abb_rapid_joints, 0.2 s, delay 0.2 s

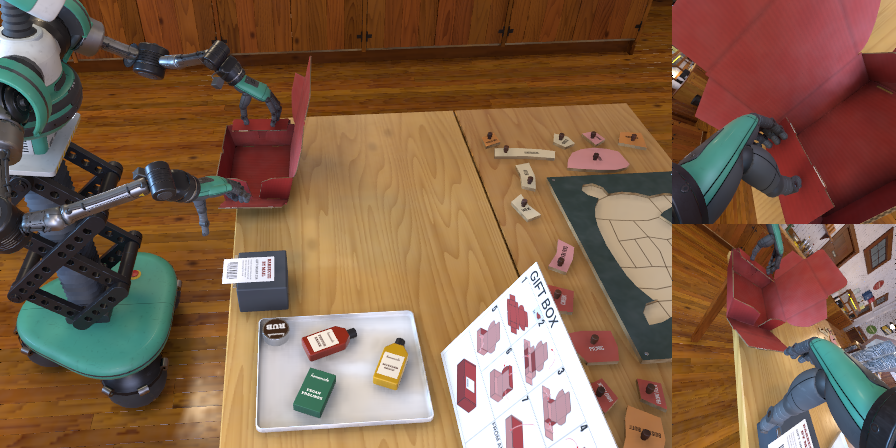R joints 19 67 -4 102 94 -62 -47, 511 -345 940, 22 3 -97, 58 80 16, 96, tips 15 -12 123, 21 104 125, 4 107 126, -13 107 122, -28 105 102. L joints 52 25 -42 98 27 -85 37, 583 96 907, 0 0 -100, -100 9 1, 60, tips 15 -9 125, 22 -84 125, 4 -84 125, -13 -85 122, -28 -87 110. Torso joints 246. Base. Camera 715 -1466 1892, 4 75 -66, 100 -6 -1
T_ROB_R: MoveAbsJ [18.9,66.8,-4.3,101.9,94.1,-62.3,-47.1], vmax, fine, tool0;
T_ROB_R: g_MoveTo 96.0;
T_ROB_R: Set_thumb [15.3,-12.1,122.9];
T_ROB_R: Set_index [20.6,104.4,124.6];
T_ROB_R: Set_middle [4.2,107.0,125.6];
T_ROB_R: Set_ring [-13.0,107.0,121.8];
T_ROB_R: Set_little [-27.8,104.8,101.9];
T_ROB_L: MoveAbsJ [51.9,25.2,-42.3,98.2,26.5,-85.3,37.1], vmax, fine, tool0;
T_ROB_L: g_MoveTo 60.2;
T_ROB_L: Set_thumb [14.8,-9.2,124.5];
T_ROB_L: Set_index [21.5,-84.5,125.3];
T_ROB_L: Set_middle [4.3,-84.4,125.3];
T_ROB_L: Set_ring [-12.6,-84.9,121.7];
T_ROB_L: Set_little [-28.0,-87.2,109.7];
Set_torso [246.0];
Set_base [0.0,0.0,0.0];

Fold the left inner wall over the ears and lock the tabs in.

T_ROB_R: MoveAbsJ [18.8,66.9,-4.2,101.8,94.5,-62.6,-47.7], vmax, fine, tool0;
T_ROB_R: g_MoveTo 95.9;
T_ROB_R: Set_thumb [15.3,-11.6,123.5];
T_ROB_R: Set_index [20.6,106.3,124.5];
T_ROB_R: Set_middle [4.4,107.2,125.6];
T_ROB_R: Set_ring [-12.9,107.1,121.7];
T_ROB_R: Set_little [-27.7,104.9,102.2];
T_ROB_L: MoveAbsJ [51.7,25.3,-42.3,98.4,26.5,-85.3,37.2], vmax, fine, tool0;
T_ROB_L: g_MoveTo 59.7;
T_ROB_L: Set_thumb [15.1,-9.1,124.5];
T_ROB_L: Set_index [21.0,-83.7,125.4];
T_ROB_L: Set_middle [4.5,-84.6,125.3];
T_ROB_L: Set_ring [-12.5,-85.3,121.7];
T_ROB_L: Set_little [-27.9,-87.2,109.7];
Set_base [0.0,-0.1,0.0];
